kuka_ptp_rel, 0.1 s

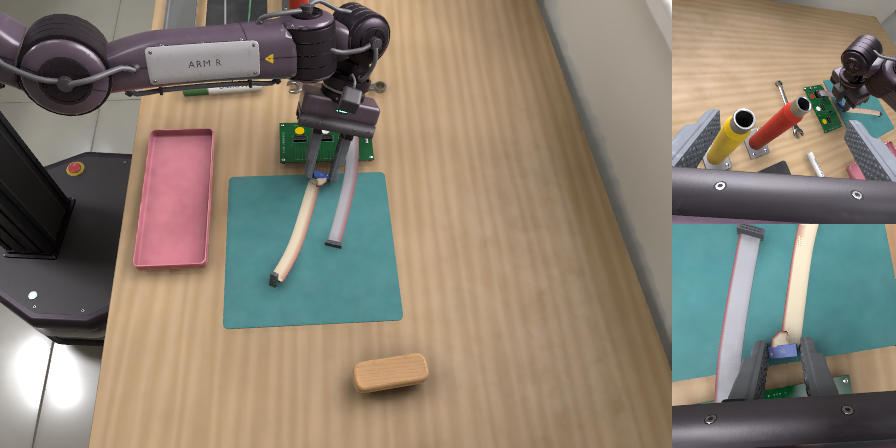R joints 54 -4 -29 35 -11 -108 -67, 618 -166 23, -20 -49 -85, -97 -3 25, 28. L joints 15 58 9 123 -72 -6 -73, 517 227 266, 63 -54 -56, -37 -84 39, 110. Torso joints 704. Camera 633 -629 693, 1 48 -87, 100 4 3

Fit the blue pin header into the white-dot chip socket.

R: PTP_REL {A1 1.53, A2 -0.53, A3 2.60, A4 -2.97, A5 0.23, A6 0.55, A7 -1.39}
